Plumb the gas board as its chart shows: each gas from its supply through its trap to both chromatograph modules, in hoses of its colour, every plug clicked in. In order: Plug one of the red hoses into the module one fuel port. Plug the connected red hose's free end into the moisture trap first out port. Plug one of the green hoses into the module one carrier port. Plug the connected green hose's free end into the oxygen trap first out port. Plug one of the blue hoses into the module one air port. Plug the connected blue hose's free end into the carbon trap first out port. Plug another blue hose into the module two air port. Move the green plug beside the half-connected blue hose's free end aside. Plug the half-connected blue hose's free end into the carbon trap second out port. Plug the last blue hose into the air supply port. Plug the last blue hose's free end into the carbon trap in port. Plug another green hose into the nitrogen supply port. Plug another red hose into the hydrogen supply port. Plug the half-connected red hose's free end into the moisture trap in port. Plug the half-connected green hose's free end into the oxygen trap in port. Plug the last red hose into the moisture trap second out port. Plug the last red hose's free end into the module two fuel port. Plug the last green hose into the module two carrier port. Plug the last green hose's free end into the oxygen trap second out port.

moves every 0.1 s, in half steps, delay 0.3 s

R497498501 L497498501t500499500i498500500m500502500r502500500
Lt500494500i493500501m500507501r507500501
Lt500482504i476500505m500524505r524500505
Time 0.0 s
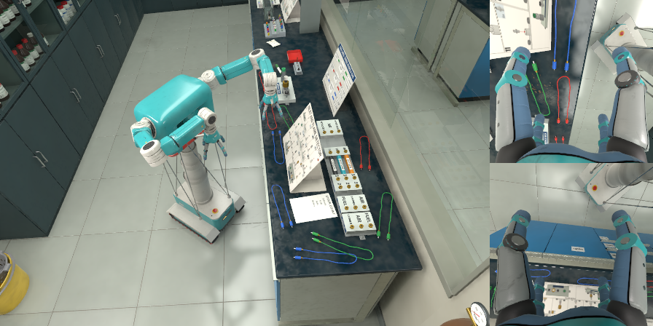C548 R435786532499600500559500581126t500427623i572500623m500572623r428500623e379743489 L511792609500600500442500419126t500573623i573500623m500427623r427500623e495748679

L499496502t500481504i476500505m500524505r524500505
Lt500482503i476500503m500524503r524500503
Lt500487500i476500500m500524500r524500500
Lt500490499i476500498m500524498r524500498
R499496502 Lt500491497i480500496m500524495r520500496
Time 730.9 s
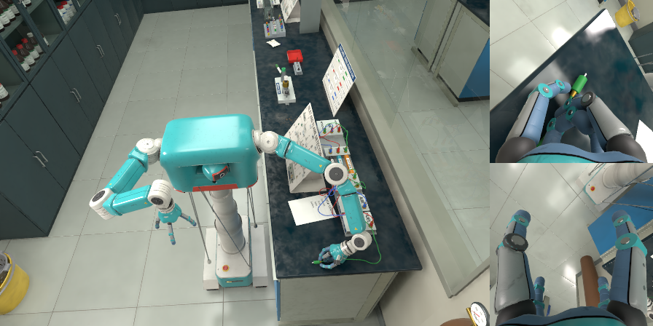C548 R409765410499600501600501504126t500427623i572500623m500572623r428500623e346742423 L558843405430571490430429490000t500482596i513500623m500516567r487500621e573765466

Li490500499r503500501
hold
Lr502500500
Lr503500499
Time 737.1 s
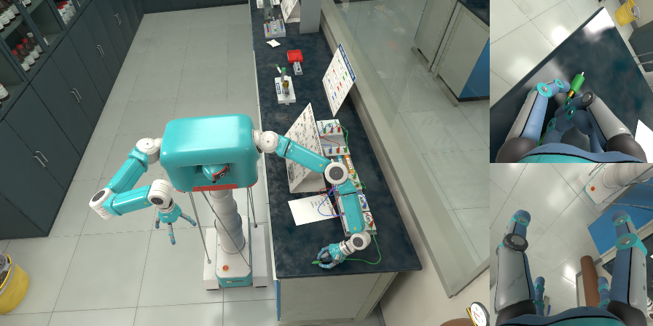C548 R409765410499600501600501504126t500427623i572500623m500572623r428500623e346742423 L557843405430571490430430490000t500482596i510500623m500516567r488500624e574764466

Li497500499r512500497
Li495500497r513500494
Li492500495r510500493
Li489500493r503500496
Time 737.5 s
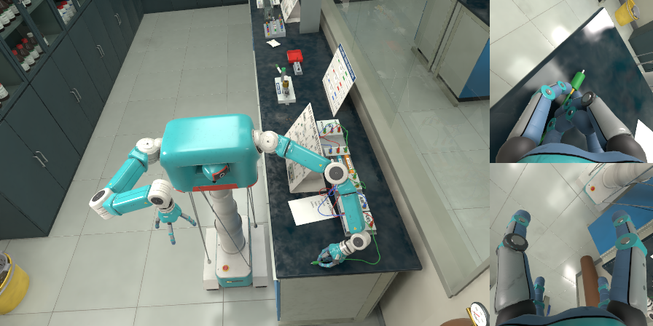C548 R409764410499600501600501504126t500427623i572500623m500572623r428500623e346742423 L557843405430571490430429490000t500482596i510500625m500517567r494500625e574764466

Li486500492r497500499
Li485500491r496500499
Li484500491r497500498
Lr502500496
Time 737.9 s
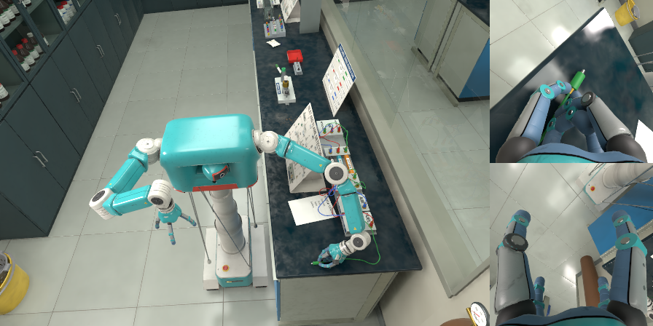C548 R409765410499600501600501504126t500427623i572500623m500572623r428500623e346742423 L557843405430571490430430490000t500482596i507500623m500516567r491500624e574764466

L499494502i491500496r509500495
L499486502
L499472502
L499462502
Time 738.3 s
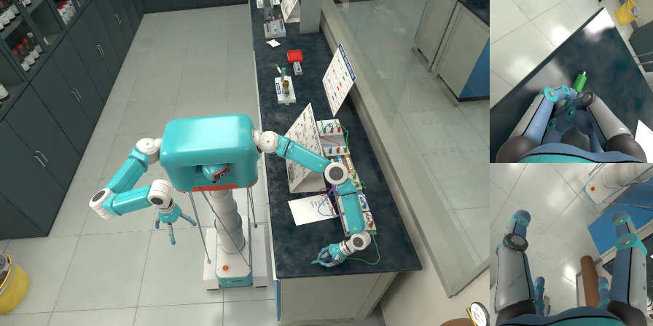C548 R409765410499600501600501504126t500427623i572500623m500572623r428500623e346742423 L557843405430571490430430490000t500482596i499500619m500517567r486500624e574764466

L500470500
L500486500
hold
hold
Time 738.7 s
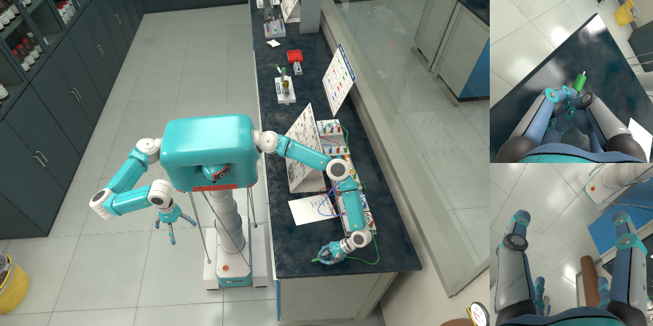C548 R409764410499600501600501504126t500427623i572500623m500572623r428500623e346742423 L557838405430571490430430490000t500482596i500500620m500516568r486500624e575760468

L499508502
L499520502
L499524502i508500504
L500520500
